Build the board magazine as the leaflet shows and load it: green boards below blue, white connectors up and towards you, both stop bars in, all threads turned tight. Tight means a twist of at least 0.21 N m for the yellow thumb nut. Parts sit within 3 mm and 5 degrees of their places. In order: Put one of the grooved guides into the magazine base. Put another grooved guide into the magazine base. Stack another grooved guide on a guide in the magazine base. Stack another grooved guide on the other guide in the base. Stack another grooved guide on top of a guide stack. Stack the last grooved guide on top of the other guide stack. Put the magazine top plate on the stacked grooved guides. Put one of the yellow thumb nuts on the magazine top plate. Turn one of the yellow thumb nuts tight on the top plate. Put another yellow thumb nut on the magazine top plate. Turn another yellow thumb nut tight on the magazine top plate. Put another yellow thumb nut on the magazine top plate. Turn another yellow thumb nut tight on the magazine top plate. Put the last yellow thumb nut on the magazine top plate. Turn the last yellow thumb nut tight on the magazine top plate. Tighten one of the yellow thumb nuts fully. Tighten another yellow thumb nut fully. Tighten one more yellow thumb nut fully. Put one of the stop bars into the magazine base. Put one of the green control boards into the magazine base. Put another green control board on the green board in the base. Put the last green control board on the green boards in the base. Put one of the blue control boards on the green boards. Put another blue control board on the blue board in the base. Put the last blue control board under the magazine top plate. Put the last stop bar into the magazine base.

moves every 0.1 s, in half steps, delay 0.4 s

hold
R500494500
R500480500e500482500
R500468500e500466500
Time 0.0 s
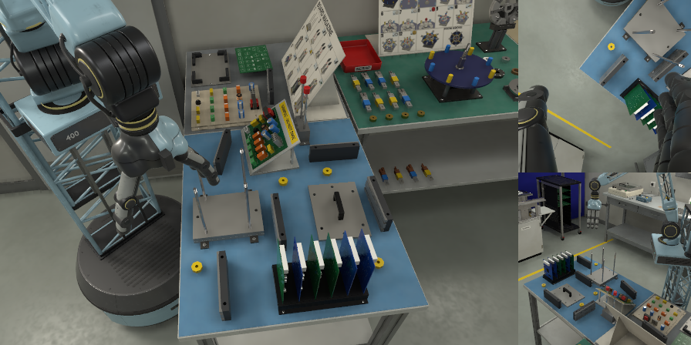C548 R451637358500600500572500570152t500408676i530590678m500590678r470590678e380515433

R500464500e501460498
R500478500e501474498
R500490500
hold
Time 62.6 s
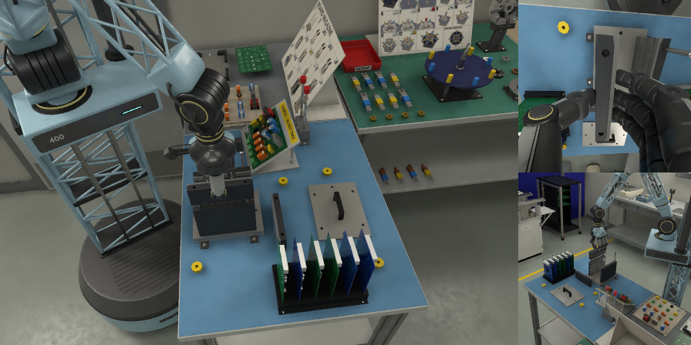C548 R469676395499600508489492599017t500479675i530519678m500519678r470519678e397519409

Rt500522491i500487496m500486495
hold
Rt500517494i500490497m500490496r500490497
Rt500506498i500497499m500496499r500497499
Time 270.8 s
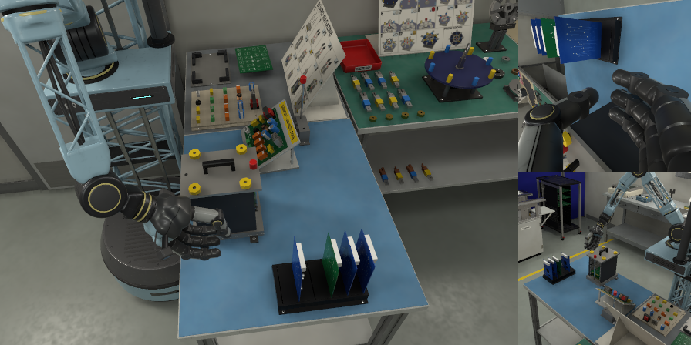C548 R471682363566574508426567492016t500480676i530519678m500519678r470519678e401534415

R593484483494500533500e574520523
R595484486495500531500e578530521
R599484489496500534500e583540517
R607484490496502537500e588554511
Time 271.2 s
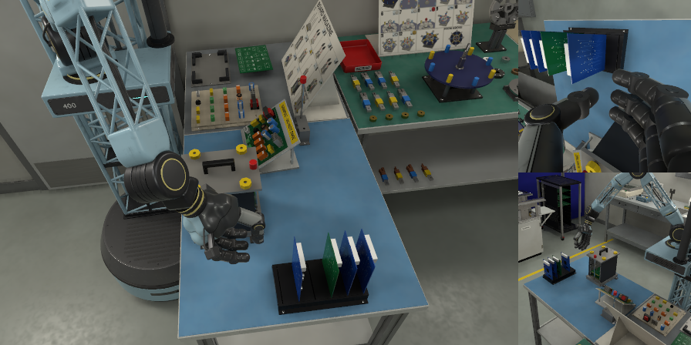C548 R489679357549587506413549490016t500480676i530519678m500519678r470519678e413534421

R608484496493502537500e589564506
R604484502495500535500e594574513
R596484506496500534500e598582518
R584486510496500529500e588580521
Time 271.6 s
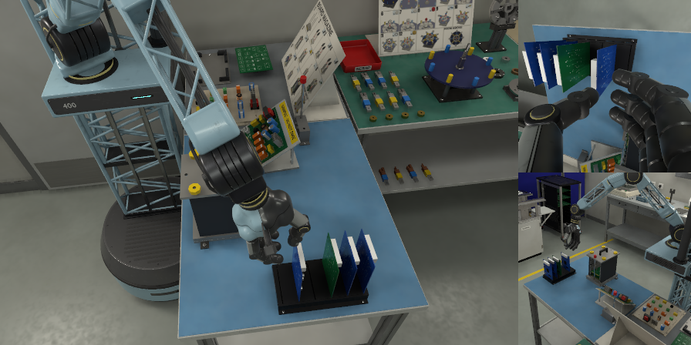C548 R508675354528596504405528489016t500480676i530519678m500519678r470519678e428540425

R565492512497500522500
R533496509
R509498504499500504500
hold
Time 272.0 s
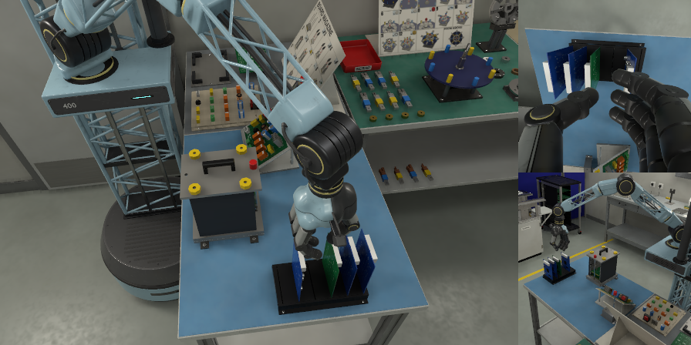C548 R529671355504600501401504490016t500480676i530519678m500519678r470519678e447554427

hold
hold
hold
R497500500
